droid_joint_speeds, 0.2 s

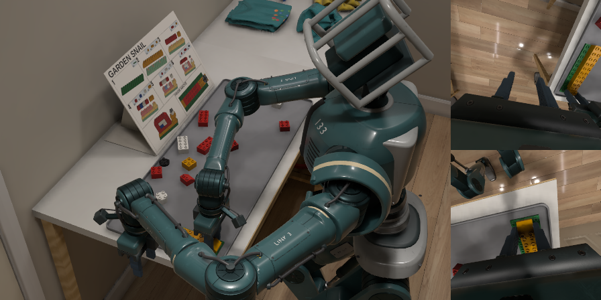R joints 79 -9 -98 82 -100 83 103, 352 136 38, 0 -1 -100, 18 98 -1, 30. L joints 95 61 -97 101 91 -87 30, 461 316 141, 0 1 -100, -18 -98 -1, 46. Torso joints 356. Base. Camera 73 1073 1188, 19 -73 -65, -97 -25 -1

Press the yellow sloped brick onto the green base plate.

[-0.03, -0.01, -0.02, -0.06, -0.02, -0.03, -0.03, 0.82, 0.00, 0.00, 0.00, 0.00, 0.00, 0.00, 0.00, 0.58, 0.000, 0.000, 0.000, 0.00]
